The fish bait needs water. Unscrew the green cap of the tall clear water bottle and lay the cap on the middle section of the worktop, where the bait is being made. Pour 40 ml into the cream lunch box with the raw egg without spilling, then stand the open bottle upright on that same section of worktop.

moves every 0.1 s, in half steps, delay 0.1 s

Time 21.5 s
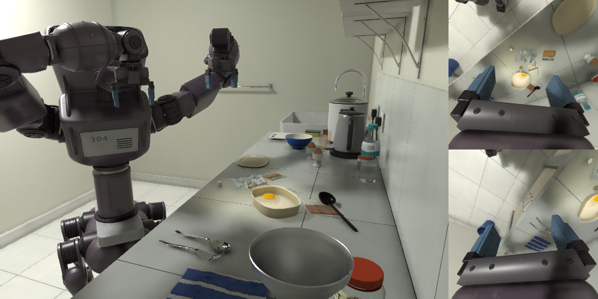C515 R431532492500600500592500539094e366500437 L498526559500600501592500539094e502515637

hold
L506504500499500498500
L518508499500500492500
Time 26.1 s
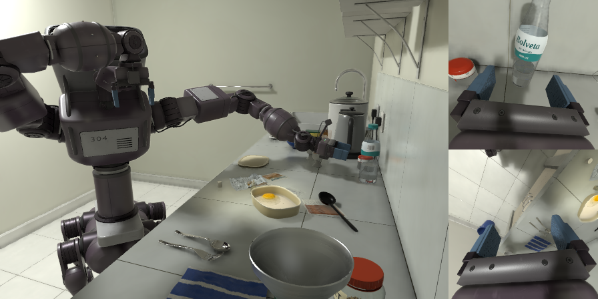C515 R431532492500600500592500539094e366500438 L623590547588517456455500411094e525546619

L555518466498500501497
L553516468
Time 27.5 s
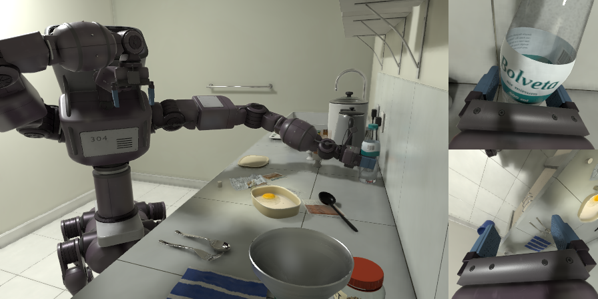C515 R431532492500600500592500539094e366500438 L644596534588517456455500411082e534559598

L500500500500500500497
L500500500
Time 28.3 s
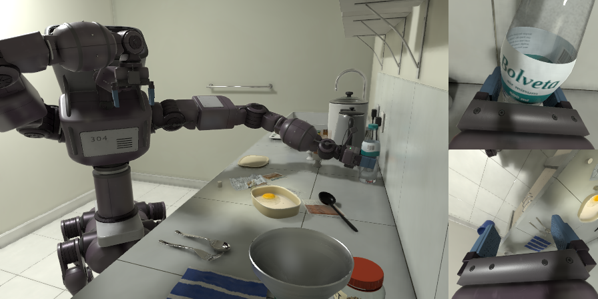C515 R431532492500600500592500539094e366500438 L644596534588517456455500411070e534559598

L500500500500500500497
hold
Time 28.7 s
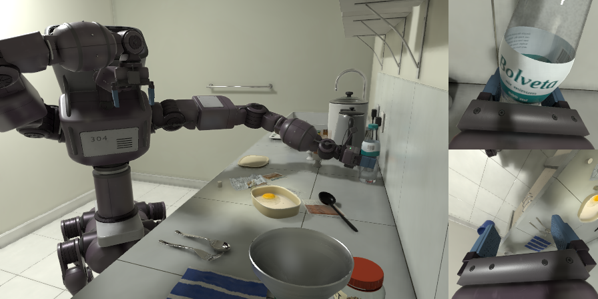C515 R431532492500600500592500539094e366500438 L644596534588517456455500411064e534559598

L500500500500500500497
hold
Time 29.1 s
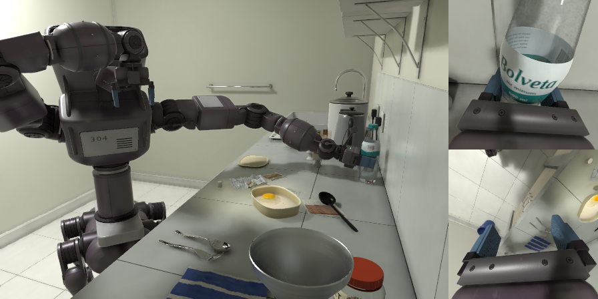C515 R431532492500600500592500539094e366500438 L644596534588517456455500411062e534559598

L500500500500500500497
R500500500500502500500 L501498502500500500497
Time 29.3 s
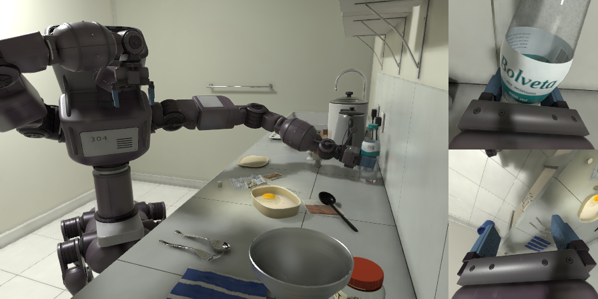C515 R431532492500600500592500539094e366500438 L644596534588517456455500411061e534559598

R504498499500508500500 L497490503500500500497
R508496498502516499500 L491476505500500500497
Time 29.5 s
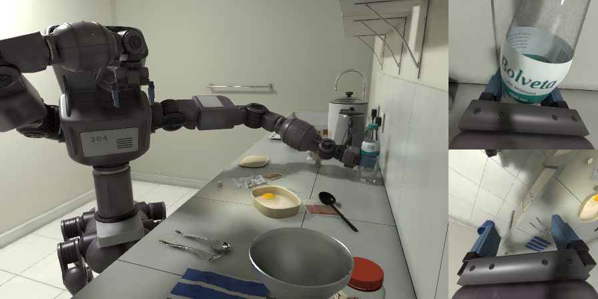C515 R431532492500600500592500538094e366500438 L644596534588517456455500411061e534559598

R514494498502532499500 L483454507500500500497e495450520
R518494497504544499496 L475440507e490446532
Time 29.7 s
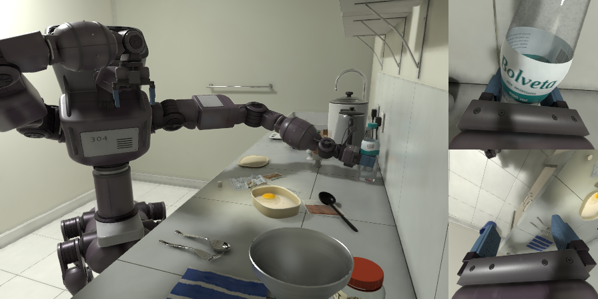C515 R432532492500600500593500536094e366500438 L644595535588517456455499411060e534556599

R526490495504558499500e500486508 L463438502500504500497e483454542
R529488494504566499493e502478514 L451438495500508500500e477464550
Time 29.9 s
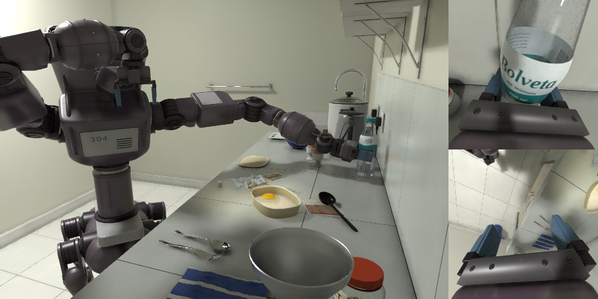C515 R434532492501600501598499519094e366498439 L641589536588518456455499411060e533551602

R533490493506574498500e503474518 L431452482500516500500e475474553
R537488492506578498500e504478515 L413460462499524498497
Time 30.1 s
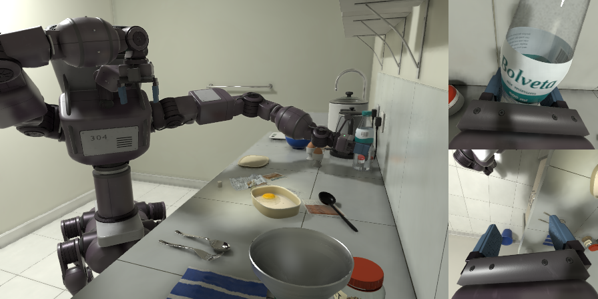C515 R436530491502600503600499496087e366496440 L636583536587518454453499412060e531547607

R537484492505580496500e511490511 L394468449499532498500
R536486494504580499496e520504505 L384476441499536498500
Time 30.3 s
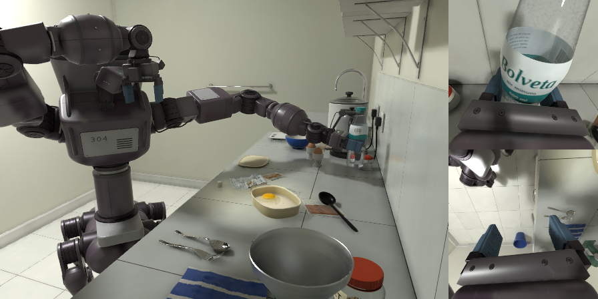C515 R440529490503600504595498469087e367494442 L628579532583518447446500416060e528544613

R537492492506582498500e521500509 L378486437500536500500
R540494489508582498497e524510504 L379490432500538500500
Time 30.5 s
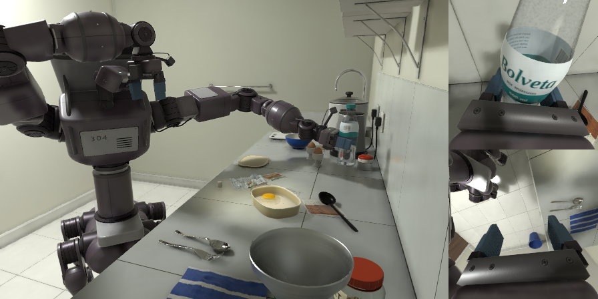C515 R444527490505600505583498444083e369494443 L616576527576517437437500423060e526543618

R540488493506582498500e521502509 L377482433500538500500
R537490498508582500500e518496512 L375484440500538500500
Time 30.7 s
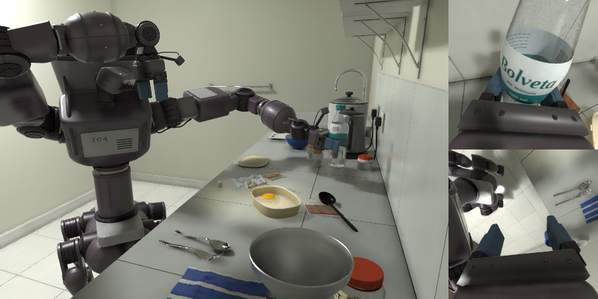C515 R448527488507600506563500422080e371494443 L604575520568518428427500431060e524543621

R540496493509582502500e524502510 L376490435501536498500
R541500491511582501495e524510506 L378496437503536497500
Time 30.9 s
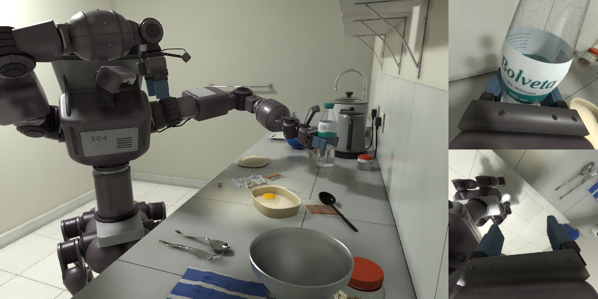C515 R452525488509599506538502408080e373494445 L591573514558518420419500441060e522542623

R541500491511582501500e521504509 L378498437503534495497
R540494495510580499500e524502512 L376496441504534493500
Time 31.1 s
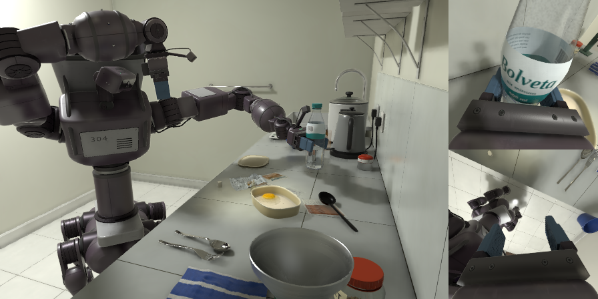C515 R456526486510599507510506401075e376496445 L578573508548518414413502451060e522542624

R539498497511580501500e524506510 L373502446506532490500
R543506492513580503496 L376512443509530489500
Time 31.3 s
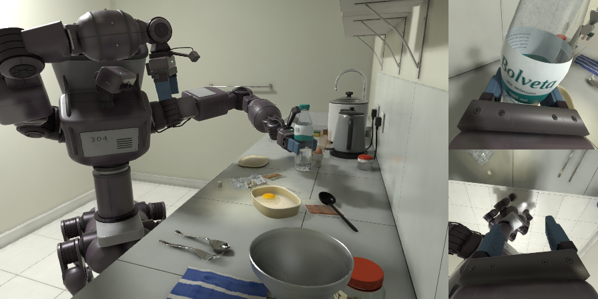C515 R459525486511599508489509401075e378495446 L569572503541518410409503459060e522542624

R545508489513582503500e523510508 L377516441511528487500
R543504496513582503497e528510511 L377516447510526485500
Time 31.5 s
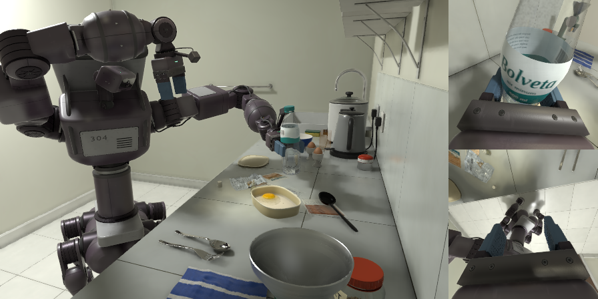C515 R465526485513599509455514412071e380496448 L553573496529519406404509472060e523540621

R543506496515582502500 L380518451512524484500
R544506494515580502500 L389518452512522484500
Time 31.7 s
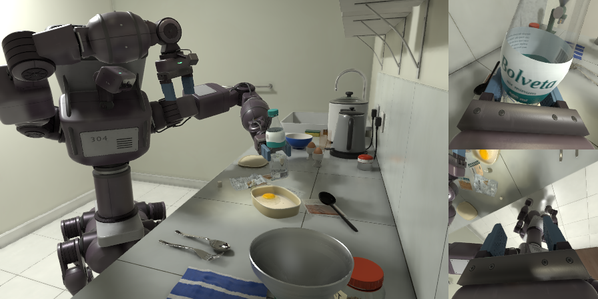C515 R469526485515598509432517429068e383497448 L541575491522522405403515481060e525536617

R543508496515580502500 L402516461510520485500
R545510496516580504496e529510515 L420514468507516488497
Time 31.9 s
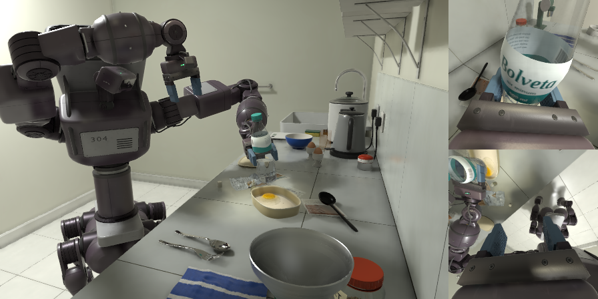C515 R473527484517598510415520452068e385496450 L529577487516525404403521489060e528532611

R546514495518580505500e532522510 L446512478506512492500
R546516495518580505497e529514515 L465508485505508495500
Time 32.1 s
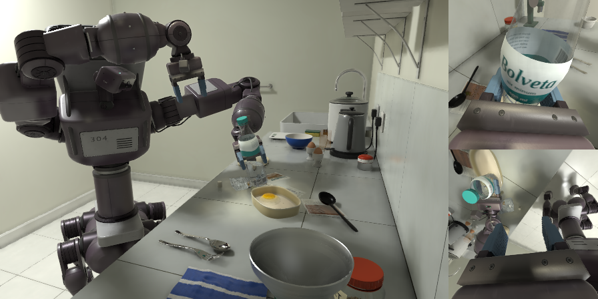C515 R478528483519598510405521479064e388497452 L520579484511527404404526496060e530530605

R545514496518580505500 L479502493
R546516500518580505500
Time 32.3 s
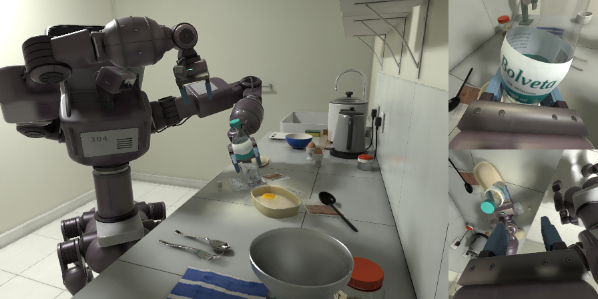C515 R483530482520597511402519508061e391499453 L516580482509528404404528499060e531529602

R546520495520580505500
R548522495522580504496
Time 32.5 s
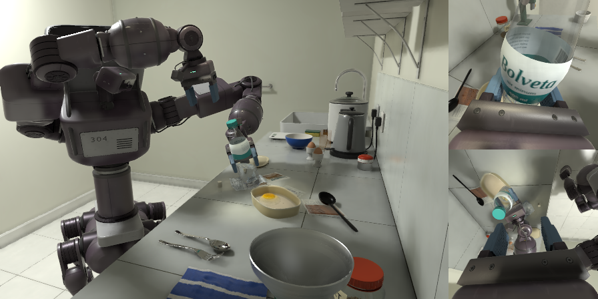C515 R487531482522597512408516536061e394498456 L515580482509528404404529500060e531529602

R546518495520578505500
R545516498520576505500 L500498500
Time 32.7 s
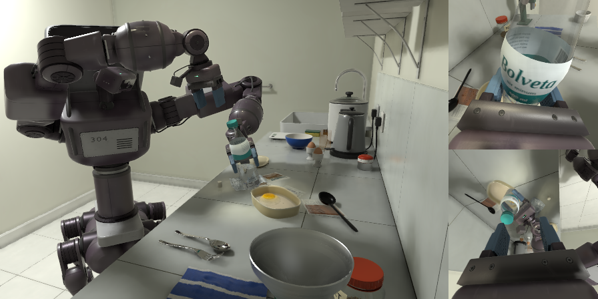C515 R491533482523597512417513555057e397499458 L515580482509528404404528500060e531529602

R541516499518566503500
R532516497513556503500
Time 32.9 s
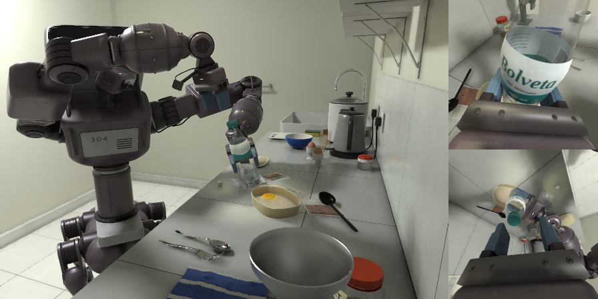C515 R497535481526596513441505580057e400500461 L515580482509528404404528500060e531529602

R524510497509540502500 L500500500500500500497
R515506500507528502497e508486523
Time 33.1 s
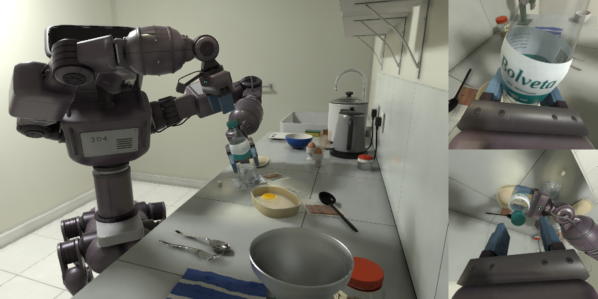C515 R500537481527595513458500591057e403500463 L515580481509528404404528500060e531529601

R508502498504514501500e503482520
R504500499502506499500e499488511
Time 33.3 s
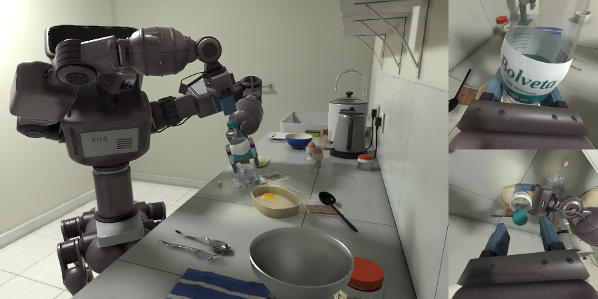C515 R502537481528595512468497595057e404500465 L515580481509528404404528500060e531529602

R500502500e496496501
hold
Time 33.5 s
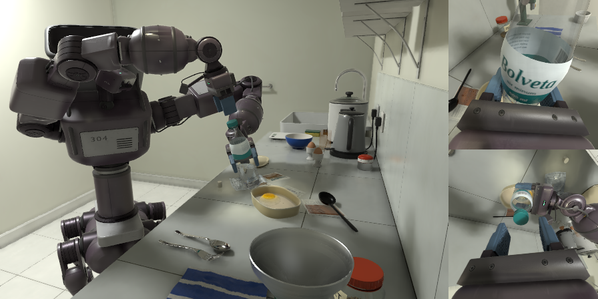C515 R503537481528595512470497595055e404498467 L515580482509528404404528500060e531529602

hold
hold
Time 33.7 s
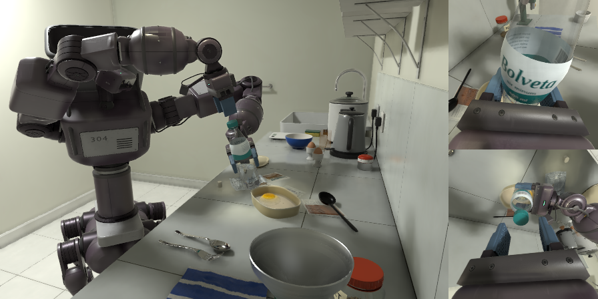C515 R503538480528595512471496596054e403498467 L515580481509528404404528500060e531529601

hold
hold
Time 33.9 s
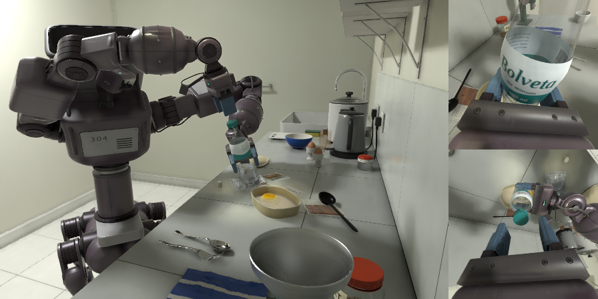C515 R502537481529595512471496596054e403498467 L515580482509528404404528500060e531529602

R504506499
R508512500
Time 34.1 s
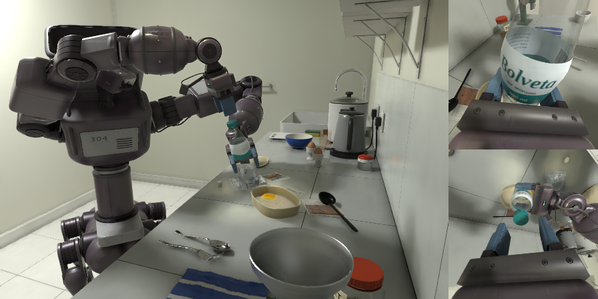C515 R503537481529595512471496596054e403498467 L515580481509528404404528500060e531529601

R515524500
R516530500500500500496
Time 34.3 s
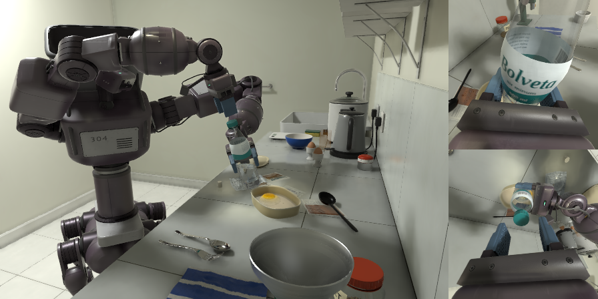C515 R503538480528595512471496595054e404499467 L515580481509528404404528500060e531529601

R516532500
R513530503500500500493
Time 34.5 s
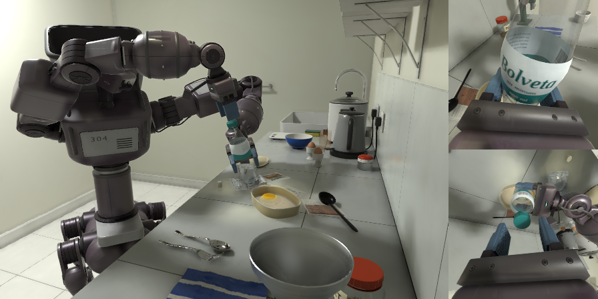C515 R505542480528595512471496595054e406501467 L515580481509528404404528500060e531529601

R509526504
R507520502
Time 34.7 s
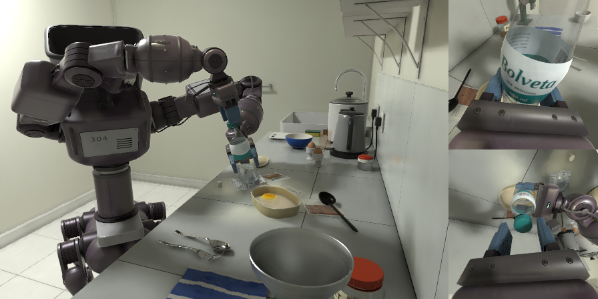C515 R506545481528595512470496595047e407503468 L515580481509528404404528500060e531529601

hold
hold
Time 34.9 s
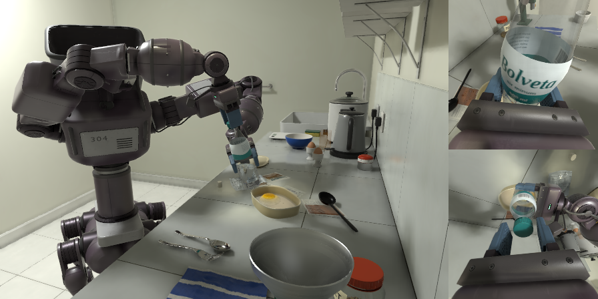C515 R507547481528595512470496595047e408504468 L515580481509528404404528500060e531529601

hold
R498500501500500500493
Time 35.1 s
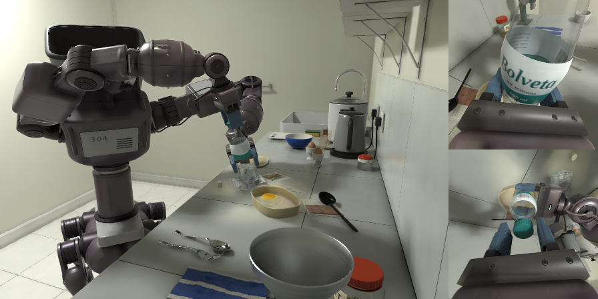C515 R507547481528595512471496595047e408504468 L515580481509528404404528500060e531529601

hold
R500500500
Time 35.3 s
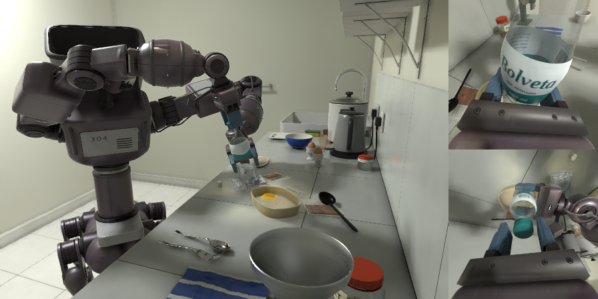C515 R507547481528595512471496595047e408504468 L515580482509528404404528500060e531529602

R500500500500500500493
hold
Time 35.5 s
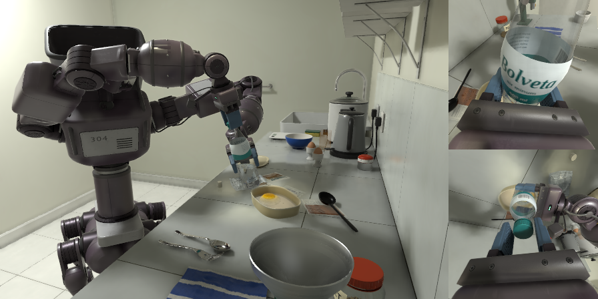C515 R507547481528595512471496595040e408504468 L515580481509528404404528500060e531529601

R500500500500500500493
L500500500500500500497
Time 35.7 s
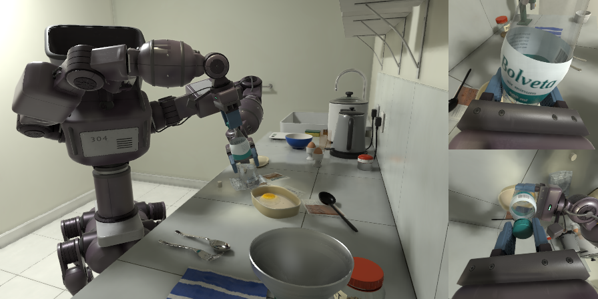C515 R507547481528595512470496595033e408504468 L515580481509528404404528500060e531529601

R500500500500500500493
L500498500499500498497
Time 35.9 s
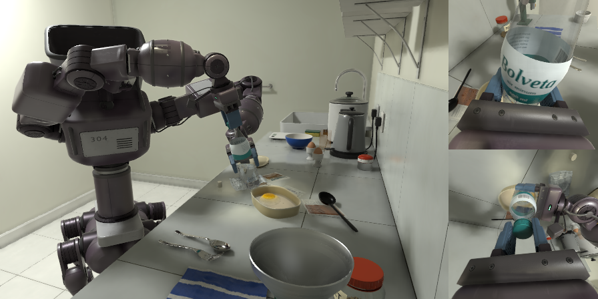C515 R507548481528595512471496595032e408504468 L515580481509528404404528500060e531529601

L500498500
hold
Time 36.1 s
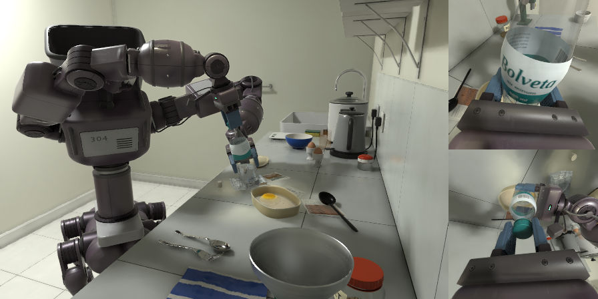C515 R507548481528595512470496595032e408504468 L515580481509528404404528500060e531529601

hold
hold
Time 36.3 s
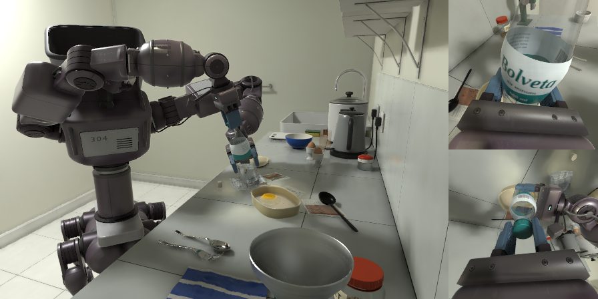C515 R507548481528595512470496595032e408504468 L515580481509528404404529500060e531529601

hold
R500498500495486497500
